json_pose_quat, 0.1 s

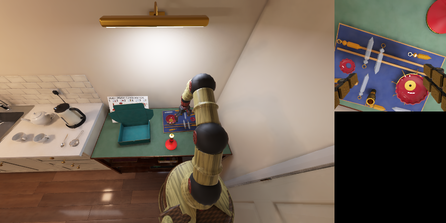R 592 -233 156, -2 0 -100, -4 100 1, 132. Base. Camera 50 159 1077, 58 -24 -78, -38 -93 0
{"arm": {"position": [0.592, -0.233, 0.156], "rotation": [0.008, 0.018, -1.000, -0.002], "gripper": 0.132}, "base": [0.000, 0.000, 0.000]}

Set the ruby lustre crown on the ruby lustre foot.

{"arm": {"position": [0.630, -0.207, 0.131], "rotation": [0.003, 0.023, -1.000, -0.005]}}
